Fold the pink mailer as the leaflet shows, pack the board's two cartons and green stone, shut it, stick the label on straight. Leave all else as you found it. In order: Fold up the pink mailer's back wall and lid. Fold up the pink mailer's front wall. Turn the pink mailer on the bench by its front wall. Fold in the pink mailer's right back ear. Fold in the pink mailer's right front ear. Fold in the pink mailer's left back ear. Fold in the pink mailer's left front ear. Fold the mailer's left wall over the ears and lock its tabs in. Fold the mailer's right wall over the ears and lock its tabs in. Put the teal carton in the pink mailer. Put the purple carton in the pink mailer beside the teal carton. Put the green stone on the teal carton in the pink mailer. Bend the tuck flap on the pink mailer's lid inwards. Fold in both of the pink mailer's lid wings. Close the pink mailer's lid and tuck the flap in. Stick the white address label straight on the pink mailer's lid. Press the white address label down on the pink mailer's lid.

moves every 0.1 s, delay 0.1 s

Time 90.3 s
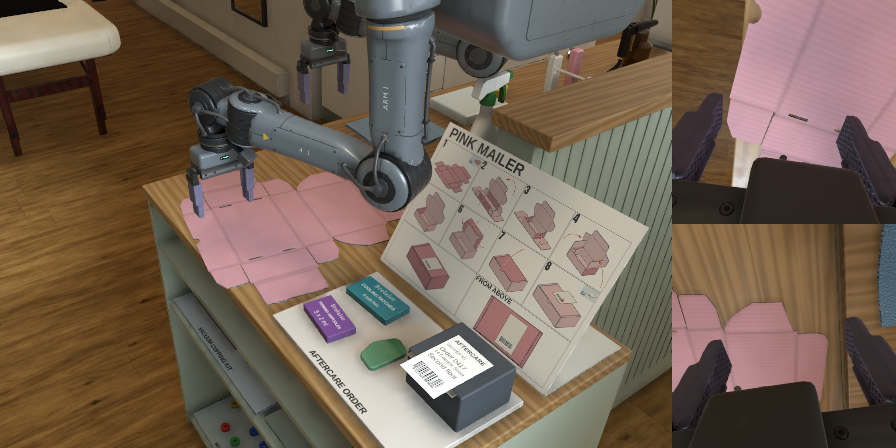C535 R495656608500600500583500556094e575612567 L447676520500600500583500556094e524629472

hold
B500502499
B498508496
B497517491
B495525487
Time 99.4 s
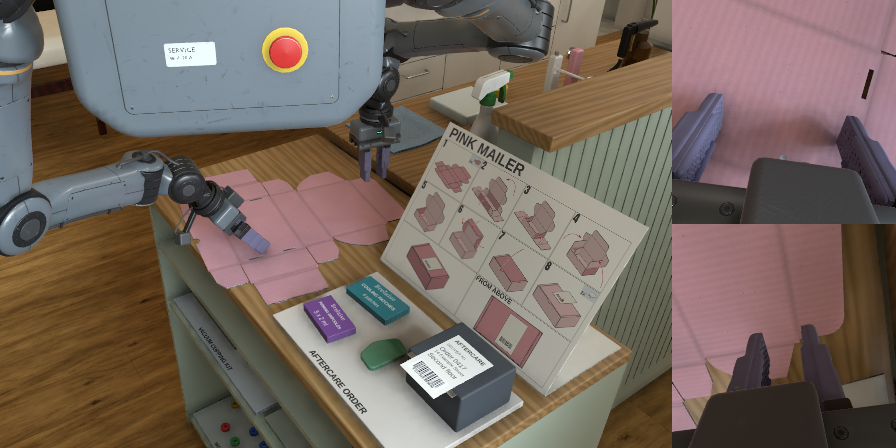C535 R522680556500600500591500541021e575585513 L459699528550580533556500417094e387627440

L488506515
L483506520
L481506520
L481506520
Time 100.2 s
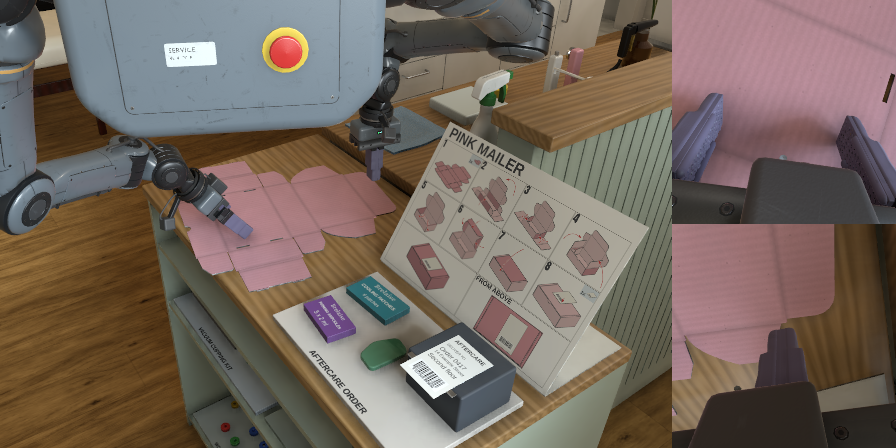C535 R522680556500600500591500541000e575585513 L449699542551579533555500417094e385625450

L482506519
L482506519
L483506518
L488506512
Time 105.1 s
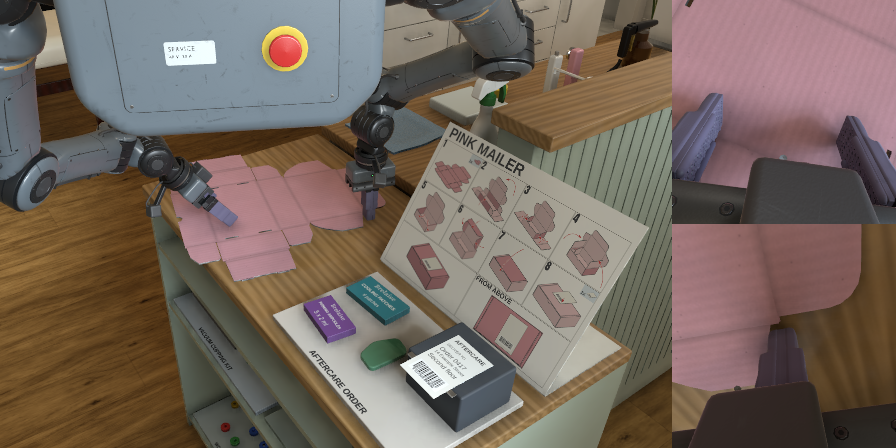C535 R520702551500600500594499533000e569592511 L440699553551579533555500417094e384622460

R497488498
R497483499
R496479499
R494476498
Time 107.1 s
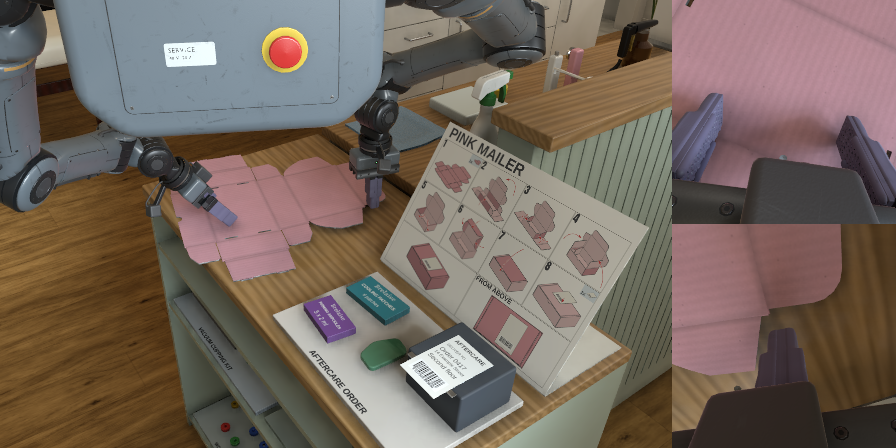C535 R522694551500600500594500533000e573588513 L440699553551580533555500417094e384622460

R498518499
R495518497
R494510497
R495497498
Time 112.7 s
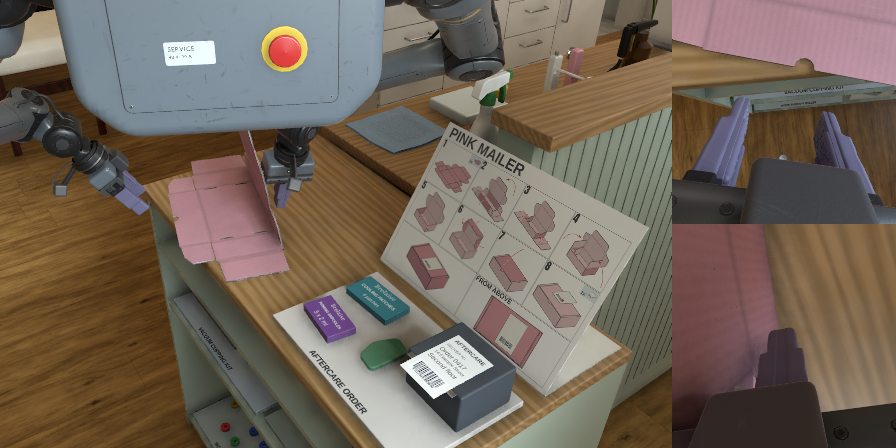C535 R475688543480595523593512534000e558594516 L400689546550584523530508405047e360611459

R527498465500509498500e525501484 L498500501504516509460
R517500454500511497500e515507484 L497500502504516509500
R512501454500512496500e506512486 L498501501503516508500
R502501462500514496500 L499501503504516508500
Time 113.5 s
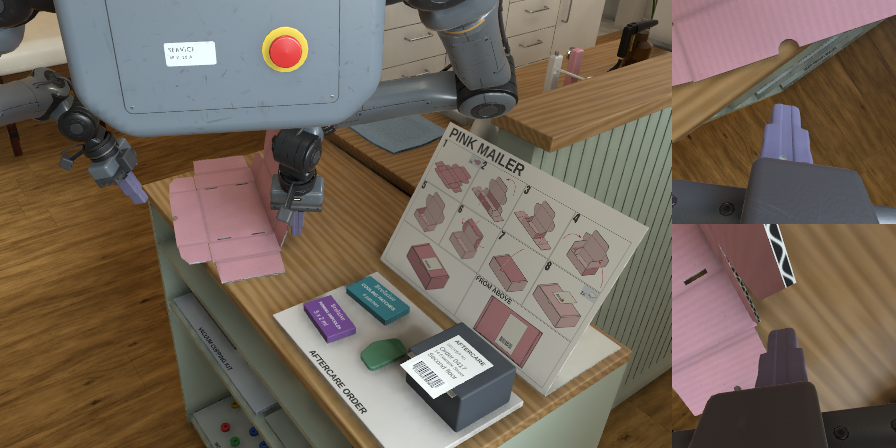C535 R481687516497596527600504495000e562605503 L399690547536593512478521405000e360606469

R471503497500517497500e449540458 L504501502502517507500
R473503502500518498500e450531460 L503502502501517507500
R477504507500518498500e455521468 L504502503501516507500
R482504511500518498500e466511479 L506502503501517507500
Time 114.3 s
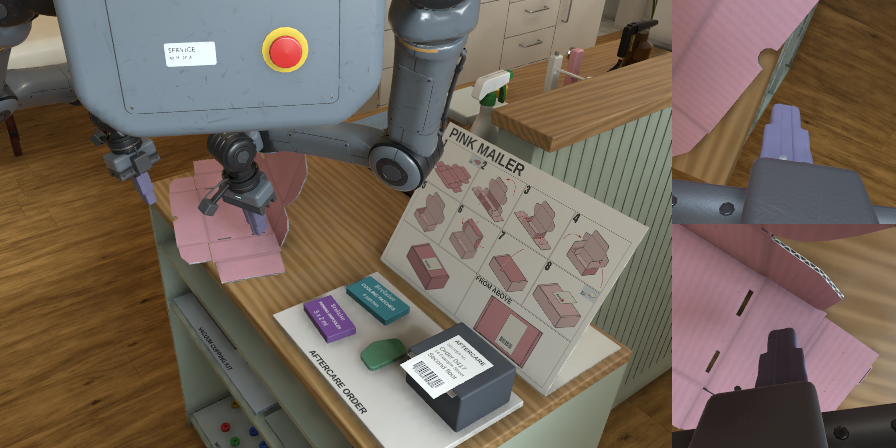C535 R463691524516596522583499444000e529625481 L403691549518598502430514431000e365602481

R493504530502518500500e487495513 L508502503501516507500
R493504530502518500500e486494513 L507502502501517507500
R493504530502517500500e484492514 L507502502501517507500
R493504530501517500500e481490516 L507502503501517507500
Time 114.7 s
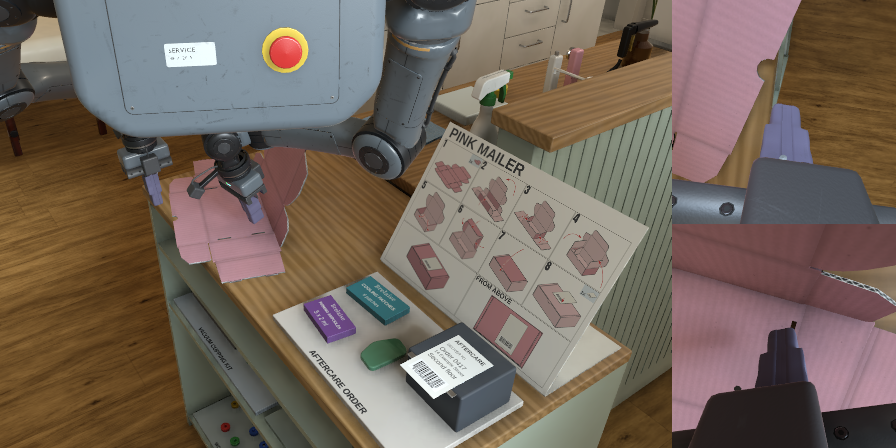C535 R460693537523595519564499423000e522623486 L406692550508600499413506451000e370600487

R493504528501516499500e480490514 L507503503500515506500
R496502517501510499500e488493508 L504501502500509504500
R499500505501503500500e498498503 L501500500
hold
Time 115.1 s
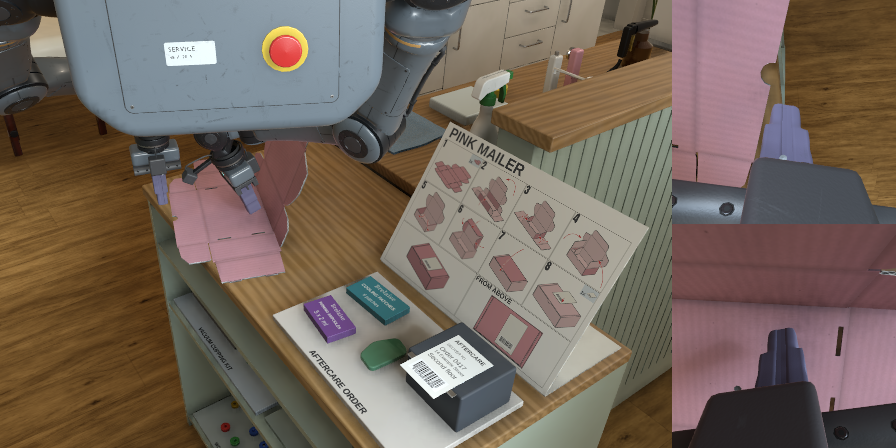C535 R458694546528595514548499412000e514619492 L408693552500600500405500468000e374599491

L500501500500500500500
L500500501
R499500500500500500540
R500500500500500500540 L499505501500501500500
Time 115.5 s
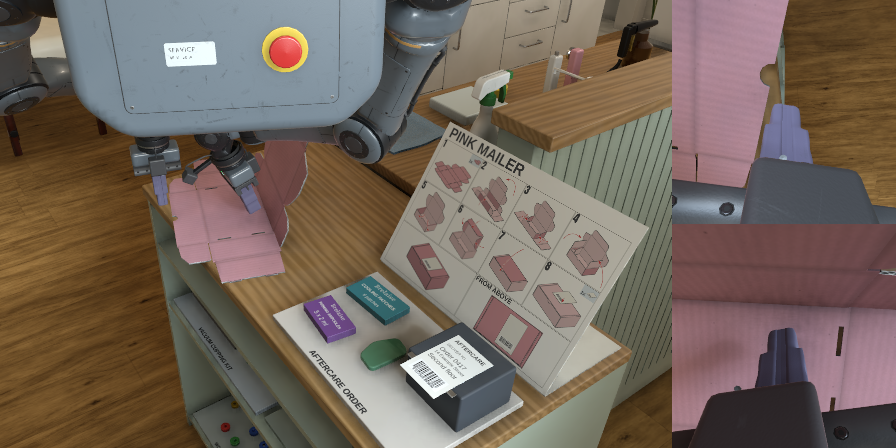C535 R458694546528595515548500412000e515619492 L409693552500600500405500468000e375599491

R500501500500500500540 L498510503500502500500
R498503499500501500540 L498511504500503500500
R496506499500502500540 L498510503500503500500
R495507499500502500540 L498509503500502500500
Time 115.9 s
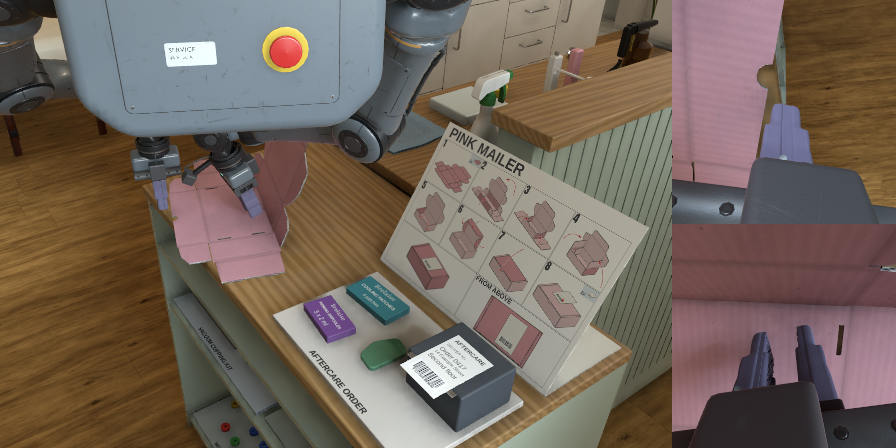C535 R458695546528595515547500412029e514619492 L408697553500600499404500471000e376599492

R495507499500502500540 L499508503
R496507499500502501540 L501506502
R496508499500502501529 L501505500
R497511499 L501505500
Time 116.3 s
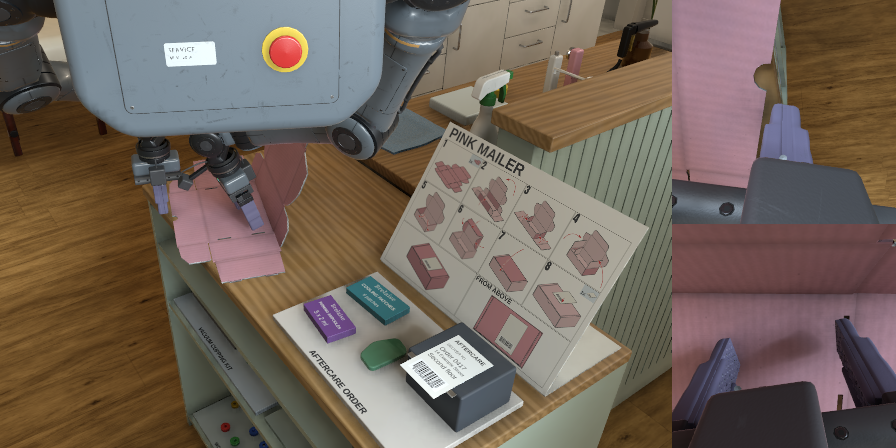C535 R456698545528595514544500410087e512618493 L408700554500600499404500472000e379599493

R499513499 L501504500
R500510500 L503502502
R501510499 L505501502500501500500
L507500502
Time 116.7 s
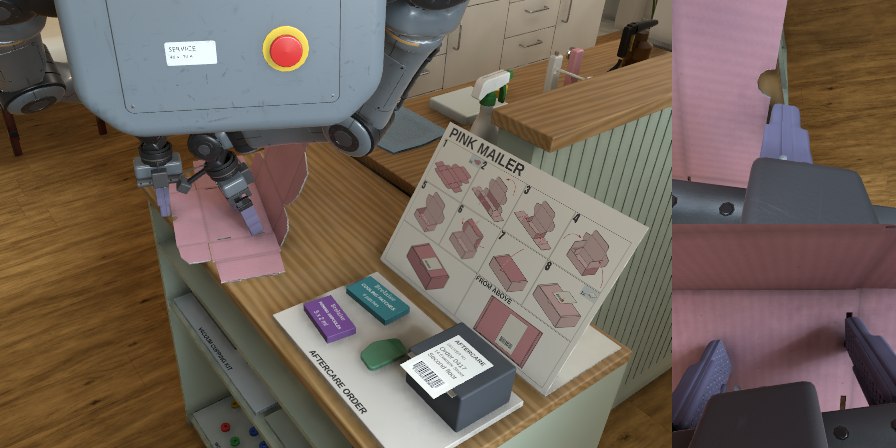C535 R455700545528595514544500410094e510616494 L408702554500600499404499472000e380599494

L508500502
L506496501
L506491502
L507487502
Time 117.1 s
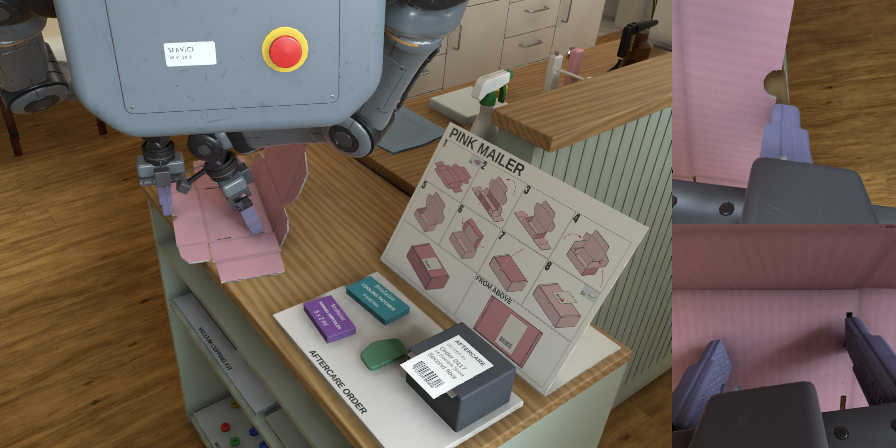C535 R455700545528595514544500410094e510617493 L409701554499600499404498473000e382599494

L508485502
L509484502
L510484503
L512484503
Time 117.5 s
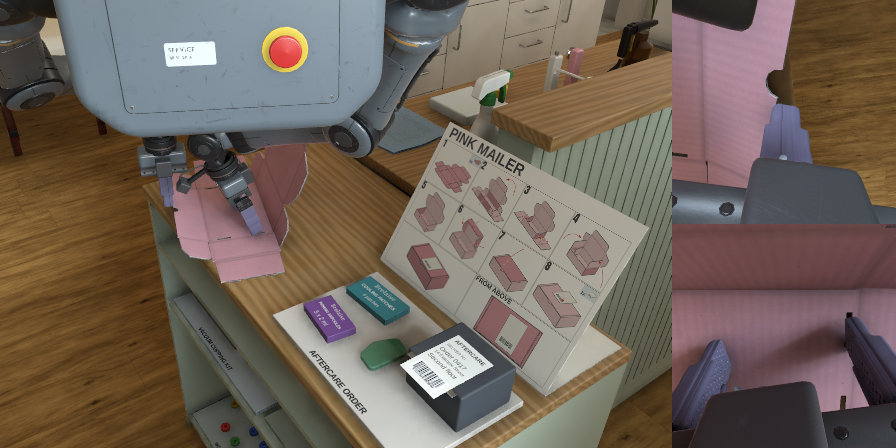C535 R455700545528595514544500410094e510617493 L411695555498600499404498473000e380598495

R501510499500500500500 L512485503501500498500
L502488500501500496500
L491492497502500493500
L488500496503500489500
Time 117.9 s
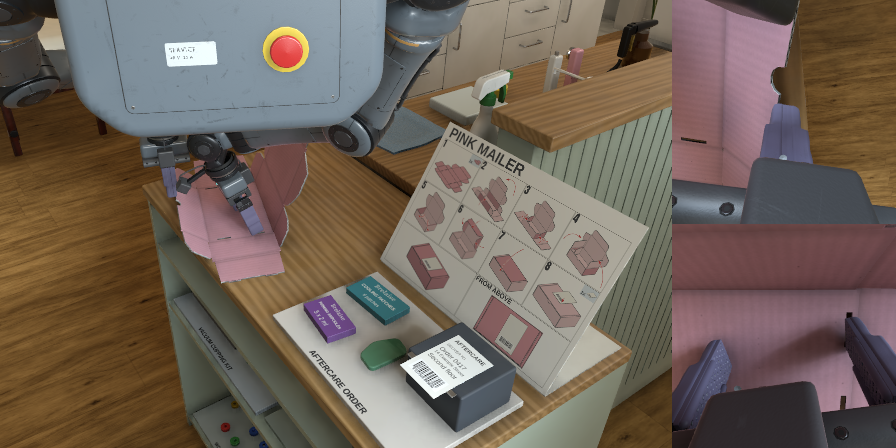C535 R455700545528595514544500410094e510617494 L413690555502600500404502473000e378597495

R501510499 L492507497504500487500
L497505499503500491500
hold
hold
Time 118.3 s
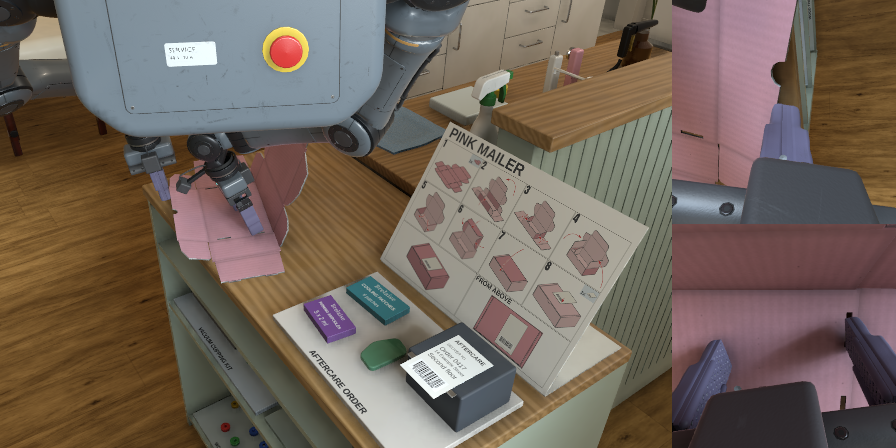C535 R455700545528595514544500410094e510617494 L410691554516599504405517473000e369599488

hold
L500502500501500496536
L502503500502500492500
L503503499502500491500
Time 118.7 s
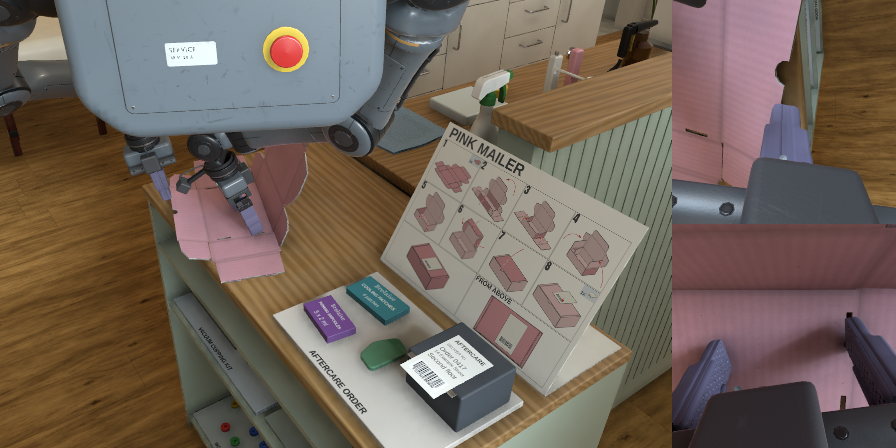C535 R455700545528595514544500410094e510617494 L411692555521598506406521473000e369599487

L504503500503500491500
L504504501503500491500
L504505501502500492500
L506508502
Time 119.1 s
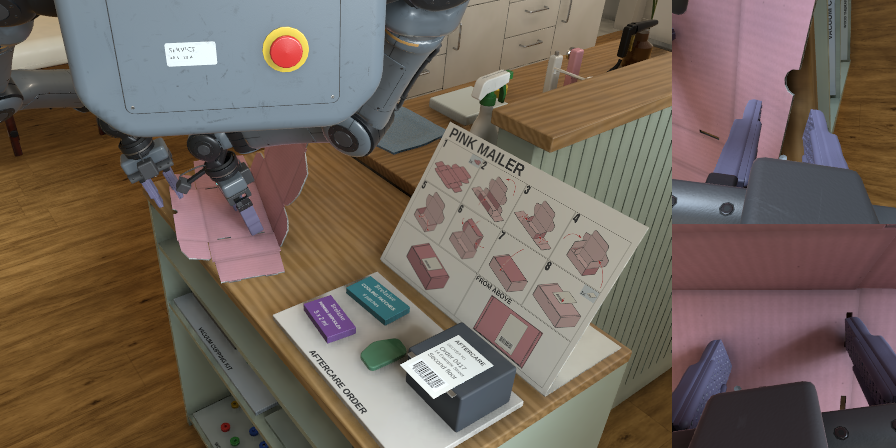C535 R455700545528595514544500410094e510617494 L413694555534594509410535475036e367601484

L508512502
L510510502
L508503502
L508492503
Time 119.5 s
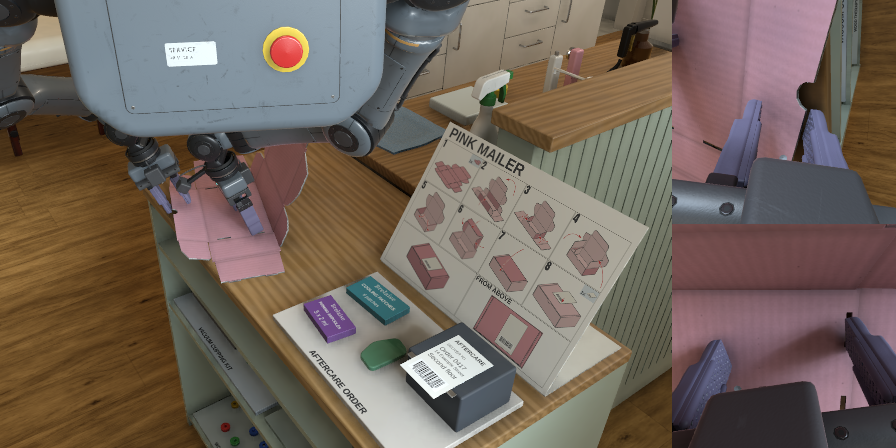C535 R455700545528595514544500410094e510617494 L417698556536593509411537474036e370602485

L509482504e500500500
L513479508
L516481512501500499500
L517483517
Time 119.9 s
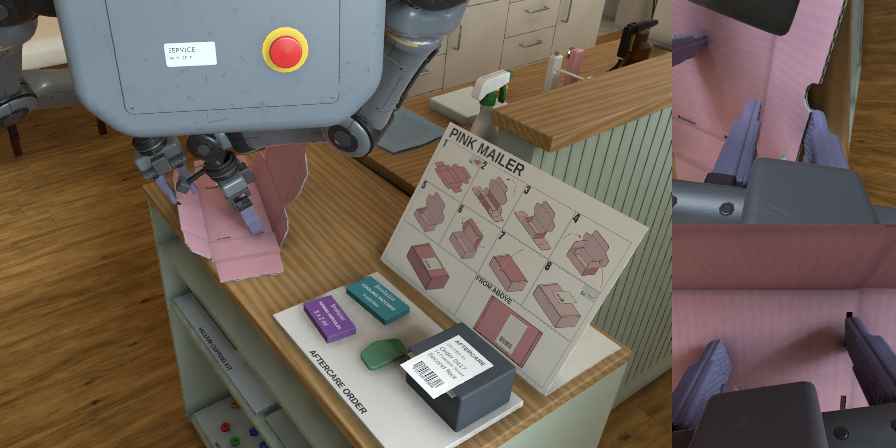C535 R455700546529595514543500410094e510617494 L421691557535593509410536474037e371602486

L517487519
L517492521
L518496522
L519500520
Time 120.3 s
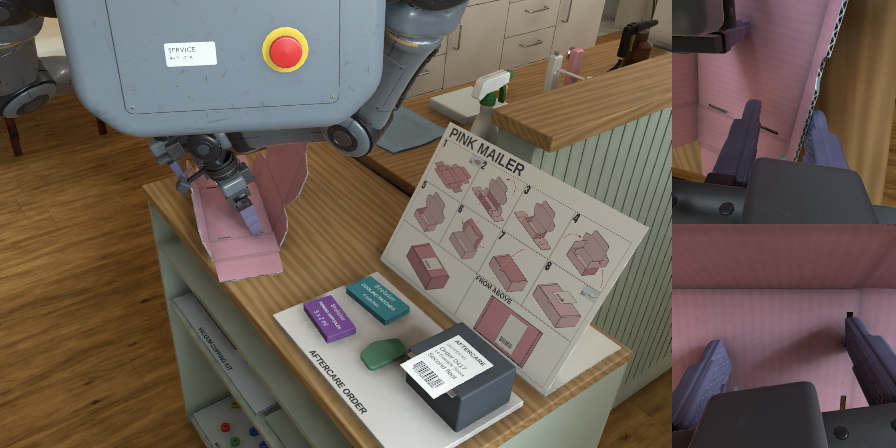C535 R455700546529595514543500410094e509617494 L427687565535593509411537474037e377600492

L520504518
L519508513
L516511509
L514513506
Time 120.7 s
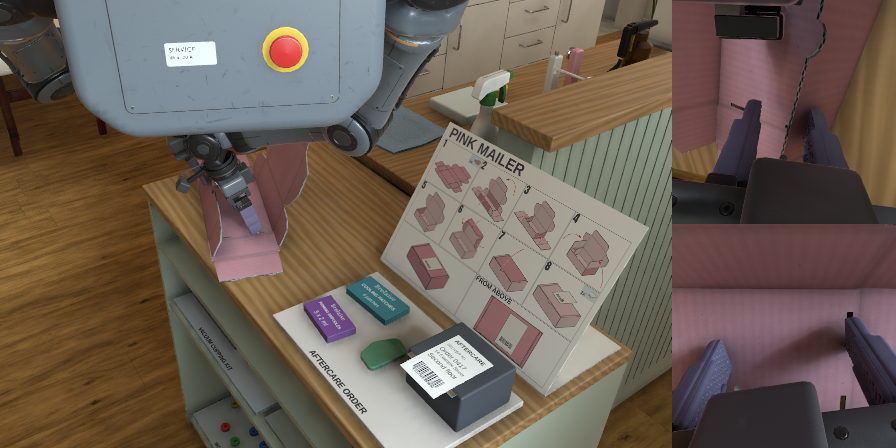C535 R455700546529595513543500410094e509616494 L435689571536593509411537475037e388597499

L512512504
L507508503
L505506502
hold
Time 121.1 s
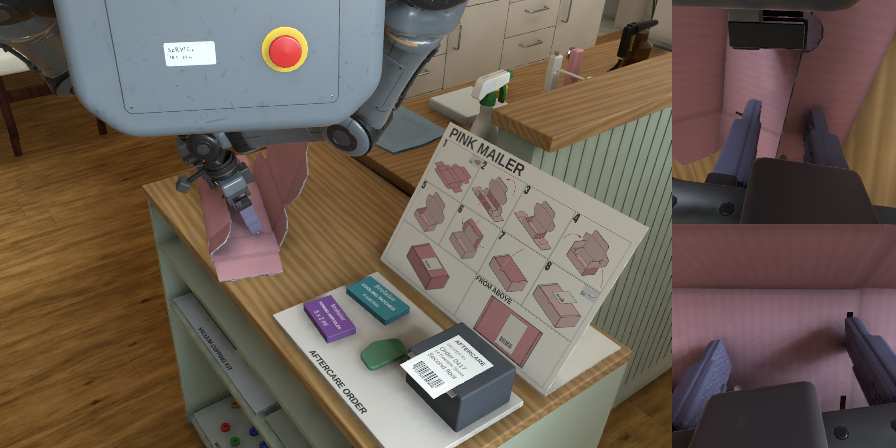C535 R455700546529595514543500410094e509616494 L438692572535593509410536474037e396595502

hold
hold
L489493496500500504500
L475485491498500509500
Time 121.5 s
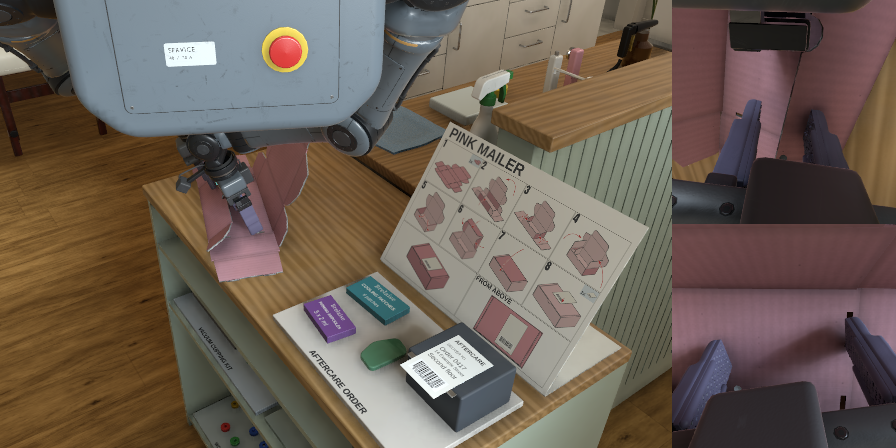C535 R455700546529595514543500410094e509616494 L438692572534594509410535474037e396595502

L473495486495500513500
L480510485492501514500
L488516487491501512500
L490515490493500510500
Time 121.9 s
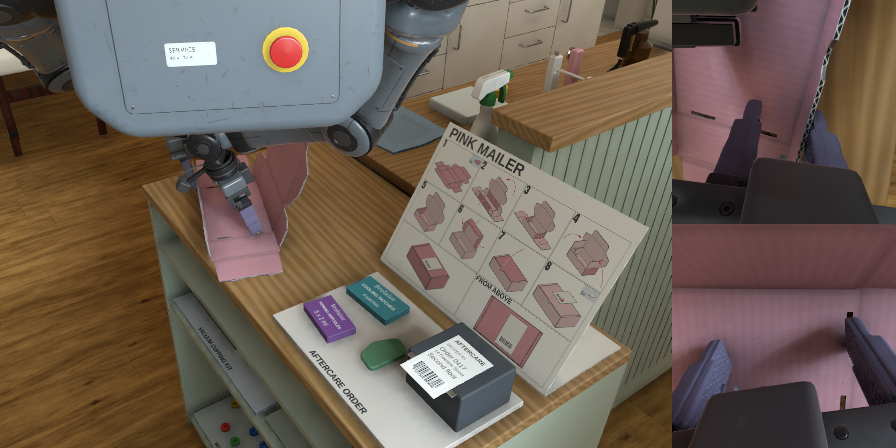C535 R455700546528595513543500410094e509617494 L428692567516599500405515473036e393594503

L492514492494500510500e543489511
L494511493495501507500e540488509
L499505494e521494503
Le504499500
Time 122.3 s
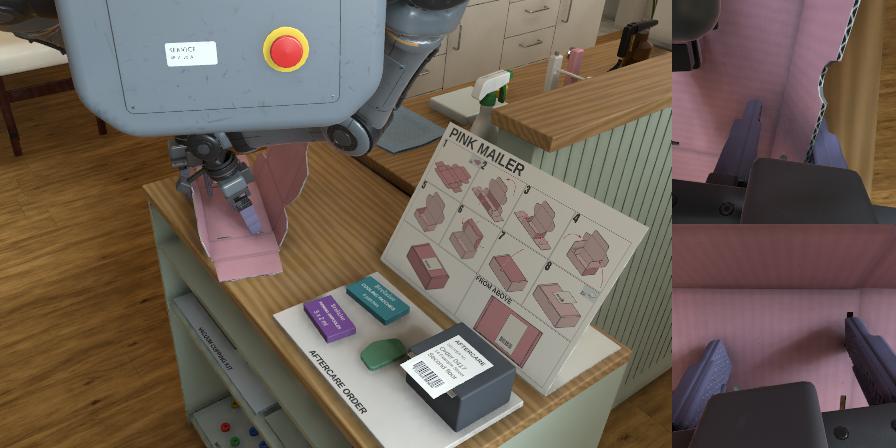C535 R455700546528595513543500410094e509616494 L426697564505600492404502473036e410589508

L499500500500500501500
hold
hold
L500500499500500500464
